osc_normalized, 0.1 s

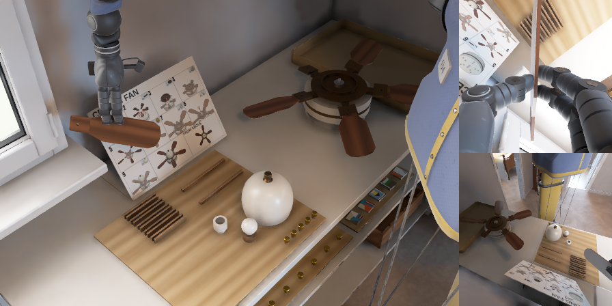R 871 -285 1158, 7 10 -99, -10 99 10, 0, tips 0 -11 175, 15 9 177, -15 10 177. Base. Camera 532 805 1996, 3 -75 -66, -100 -2 -3

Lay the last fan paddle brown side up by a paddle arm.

[0.023, -0.030, -0.005, 0.035, -0.077, -0.146, 1.00, 0.000, 0.000, 0.000, 0.000, 0.000, 0.000, 0.000, 0.000, 0.000, 0.000, 0.000, 0.000]
